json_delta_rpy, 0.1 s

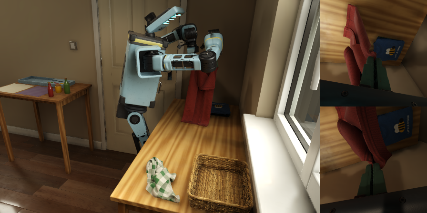R 473 -137 1202, 24 11 -96, 38 90 20, 2. L 334 -64 1205, 24 12 -96, 40 89 21, 3. Base. Camera -158 -1637 1508, 15 92 -37, 99 -15 3

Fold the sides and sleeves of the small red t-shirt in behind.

{"right": {"position": {"x": 4.4, "y": -0.5, "z": 10.0}, "rotation": {"roll": 0.4, "pitch": 0.0, "yaw": 0.0}, "grip": 0.00}, "left": {"position": {"x": 4.6, "y": -0.8, "z": 9.8}, "rotation": {"roll": 0.4, "pitch": -0.4, "yaw": 0.0}, "grip": 0.00}}
